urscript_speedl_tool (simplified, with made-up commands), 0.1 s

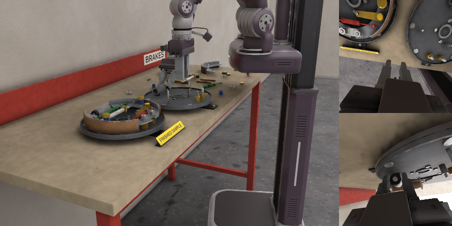R -29 363 1430, -32 71 -63, 89 1 -45, 32. L 38 258 1153, -1 100 0, 47 1 88, 24. Base. Camera 1269, -1 32 95, 100 2 0

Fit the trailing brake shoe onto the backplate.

right: speedl(in_tool([-0.032, -0.048, -0.140, -0.07, -0.03, -0.03]), a=5)
right: rq_move(143)
left: speedl(in_tool([0.000, 0.000, 0.000, 0.00, 0.00, 0.00]), a=5)
left: rq_move(191)
set_base([0.000, 0.000, 0.00])
